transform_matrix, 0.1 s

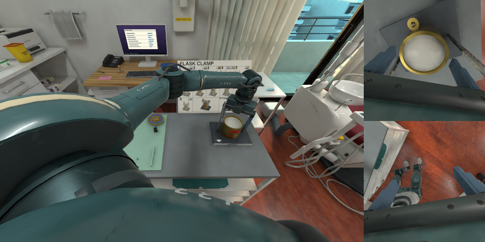R 373 -303 476, 0 0 -100, 0 -100 0, 110. L 591 168 100, 0 0 -100, 13 -99 0, 107. Base. Head 42 45. Camera 90 55 542, 52 47 -71, 67 -74 0
right matrix: 1.000 -0.001 0.000 0.373 -0.001 -1.000 0.000 -0.303 0.000 0.000 -1.000 0.476; gripper: 0.110
left matrix: 0.992 0.125 -0.002 0.591 0.125 -0.992 -0.004 0.168 -0.002 0.004 -1.000 0.100; gripper: 0.107
base: 0.000 0.000 0.000
head: 0.735 0.785

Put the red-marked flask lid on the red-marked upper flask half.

right matrix: 1.000 -0.001 0.001 0.373 -0.001 -1.000 0.000 -0.303 0.001 0.000 -1.000 0.476
left matrix: 0.992 0.127 -0.002 0.591 0.127 -0.992 -0.004 0.168 -0.002 0.004 -1.000 0.151
